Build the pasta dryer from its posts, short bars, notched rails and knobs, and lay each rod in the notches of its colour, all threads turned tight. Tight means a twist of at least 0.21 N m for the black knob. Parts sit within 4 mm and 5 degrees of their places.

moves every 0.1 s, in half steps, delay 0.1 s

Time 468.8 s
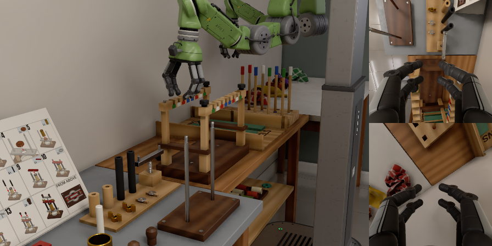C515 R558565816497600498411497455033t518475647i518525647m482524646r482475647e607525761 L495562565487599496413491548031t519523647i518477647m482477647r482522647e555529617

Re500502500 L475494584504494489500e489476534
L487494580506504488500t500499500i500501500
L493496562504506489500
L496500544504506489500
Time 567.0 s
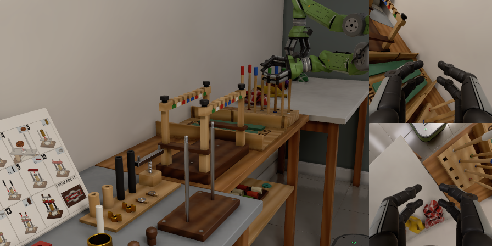C515 R634565784497600498411496455033t518475647i518525647m482524646r482475647e683524728 L582569701401514508496432574028t519522647i518478647m482479647r482521646e657545622

L537532511478526517500
L538532513478526517500
L538532513478526517500
L542532515477526516500t500499500
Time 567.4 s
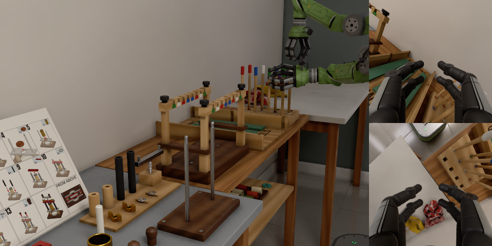C515 R634565784497600498411496455033t518475647i518525647m482524646r482475647e683524728 L590576704403505525519447583027t519522647i518479647m482479647r482521646e659547617

L545530515477526516500
L546532517477526516500
L548532518477526516500
L551532519477526516500i500501500m500501500r500499500
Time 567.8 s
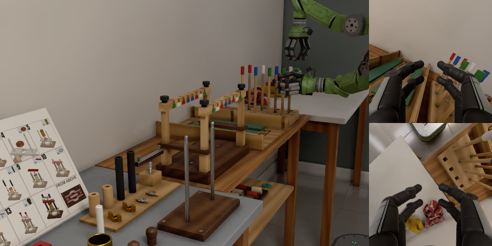C515 R634565784497600498411496455033t518475647i518525647m482524646r482475647e683524728 L600583709409500542540465585026t519521647i518479647m482479647r482521646e659549613

L553532519477526516500
L555534521477526516500
L557534524477526516500
L556534522478524515500
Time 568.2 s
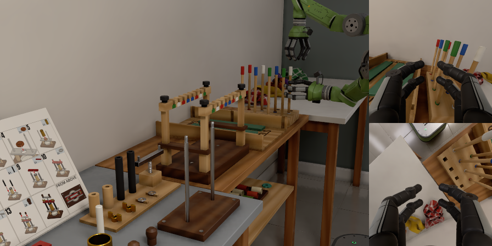C515 R634565784497600498411496455033t518475646i518525647m482524646r482475647e683524728 L611590714419498559558485580025t519521647i518480647m482480647r482520646e659550611

L547526521482520512500
L534522517486514508500
L511512517492508503500
L491502517
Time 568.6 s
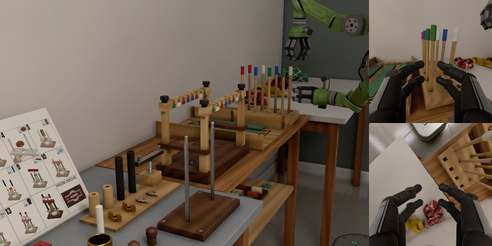C515 R634565784497600498411496455033t518475646i518525647m482524646r482475647e683524728 L620596718427500569569500573025t519521647i518480647m482480647r482520646e659552613

L487498513
hold
hold
L500498497
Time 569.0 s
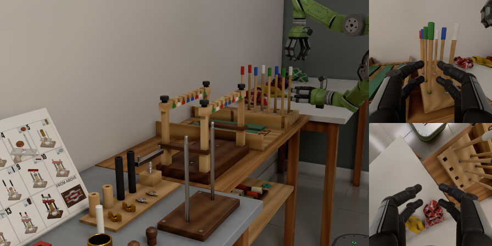C515 R634565784497600498411496455033t518475647i518525647m482524646r482475647e683524728 L618596721428500569569500572025t519521647i518480647m482480647r482520646e659552615

hold
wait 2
L487500510
L473500521
L467498529
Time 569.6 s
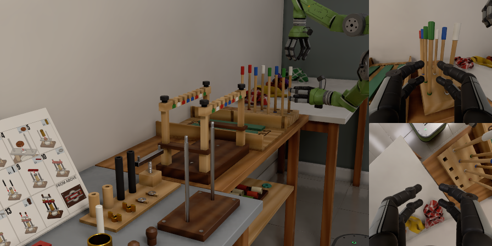C515 R634565784497600498411496455033t518475647i518525647m482524646r482475647e683524728 L616596723428500569569500572025t519521647i518480647m482480647r482520646e659552615

L465498530
L470498526498502501500
L478500517
L489500509500500500500
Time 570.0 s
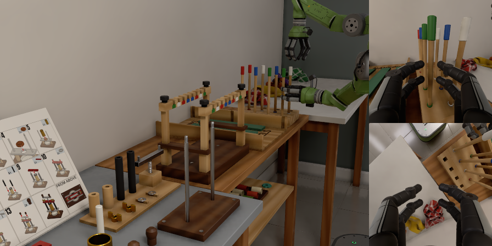C515 R634565784497600498411496455033t518475647i518525647m482524646r482475647e683524728 L609596729428500569569501572025t519521647i518480647m482480647r482520646e659553621

hold
hold
Lt500497500i500503500m500503500r500498500
Lt500495500i500505500m500505500r500495500
L500498497t500495500i500505500m500505500
